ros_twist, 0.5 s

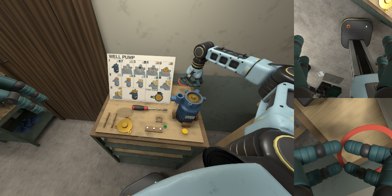R 472 -481 947, 1 0 -100, 91 42 1, 2, tips 19 -9 109, 19 9 109, -19 9 109, -19 -9 109. L 362 195 1205, 0 0 -100, 0 -100 0, 112, tips 19 66 131, 19 -66 131, -19 -66 131, -19 66 131. Base. Head -24 49. Camera 125 -33 1395, 60 -27 -75, -41 -91 0

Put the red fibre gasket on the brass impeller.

right_twist: {linear: {x: -0.158, y: 0.075, z: 0.104}, angular: {x: -0.01, y: 0.00, z: 0.40}}
right_gripper: {position: 0.000}
right_thumb: {thumb_x: 0.000, thumb_y: 0.000, thumb_z: 0.000}
right_index: {index_x: 0.000, index_y: 0.000, index_z: 0.000}
right_middle: {middle_x: 0.000, middle_y: 0.000, middle_z: 0.000}
right_ring: {ring_x: 0.000, ring_y: 0.000, ring_z: 0.000}
left_twist: {linear: {x: 0.000, y: 0.000, z: 0.000}, angular: {x: 0.00, y: 0.00, z: 0.00}}
left_gripper: {position: 0.112}
left_thumb: {thumb_x: 0.000, thumb_y: 0.000, thumb_z: 0.000}
left_index: {index_x: 0.000, index_y: 0.000, index_z: 0.000}
left_middle: {middle_x: 0.000, middle_y: 0.000, middle_z: 0.000}
left_ring: {ring_x: 0.000, ring_y: 0.000, ring_z: 0.000}
cmd_vel: {linear: {x: 0.000, y: 0.000}, angular: {z: 0.000}}
head: {pan: 0.00, tilt: 0.00}
